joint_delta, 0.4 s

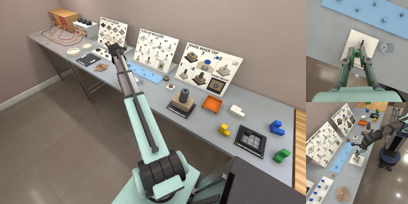R joints 32 98 140 127 -15 -76 -144, 704 -472 138, 18 -41 -89, -92 -40 0, 13. Torso joints 575. Camera 2 108 742, 39 -53 -75, -80 -60 0

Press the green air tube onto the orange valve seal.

R500499497497494498503488
